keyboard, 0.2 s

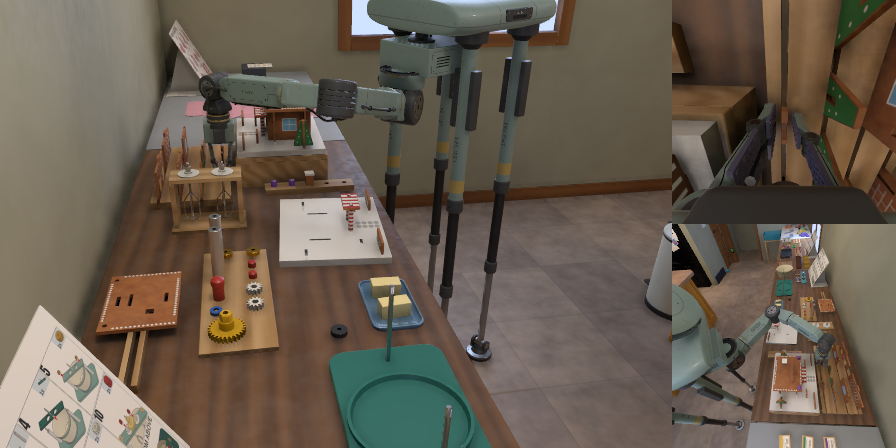R -322 637 1611, -1 100 0, -98 -1 -17, 21. Base. Camera 678, 0 45 89, 100 -1 0

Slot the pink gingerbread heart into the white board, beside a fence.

> x21
